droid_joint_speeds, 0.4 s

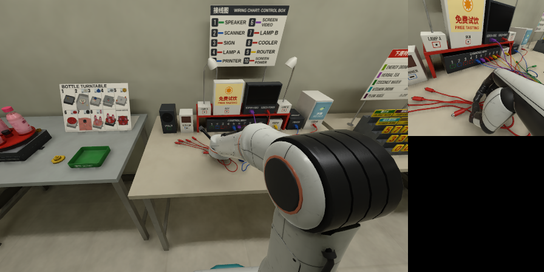R joints -9 7 124 -80 21 130, 674 59 26, 39 33 -86, 65 -76 1, 0, tips 24 55 156, 27 73 157, 9 64 89, -15 61 80, -31 59 72. Torso joints 341. Base. Head -3 37. Camera 28 152 622, 80 -4 -60, -5 -100 0

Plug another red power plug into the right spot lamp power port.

[-0.13, -0.11, 0.00, 0.21, 0.19, -0.19, 1.00, 0.000, 0.000, 0.000, 0.000, 0.000, 0.000, 0.000, 0.000, 0.000, 0.000, 0.000, 0.000, 0.000, 0.000, 0.000, 0.000, 0.000, 0.000, 0.000, 0.00, 0.00]
